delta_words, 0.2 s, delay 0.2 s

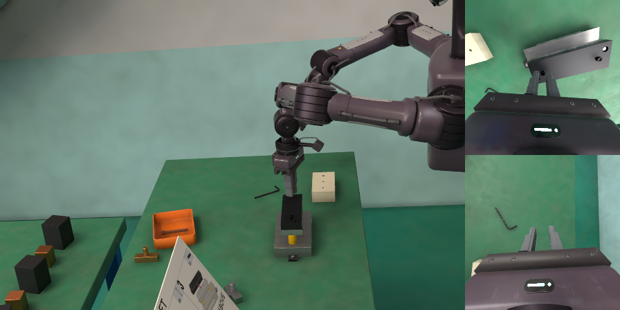R 80 895 2145, -54 81 23, 0 -28 96, 26. L 80 931 1815, 0 100 -1, -44 0 -90, 15. Base. Camera 1053, -4 41 91, 100 9 0

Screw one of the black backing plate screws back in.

R right 0 L down 7 tipaway 0 B500500500
